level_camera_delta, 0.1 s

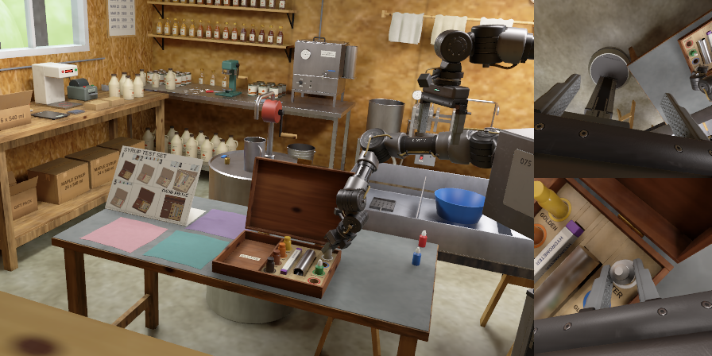R 285 859 1716, -33 82 47, 82 0 57, 29. L 435 270 1199, 0 100 0, -38 0 93, 110. Base. Camera 924, 2 32 95, 100 -6 0

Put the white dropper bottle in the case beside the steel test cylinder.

R500508500500500500498 L500500500
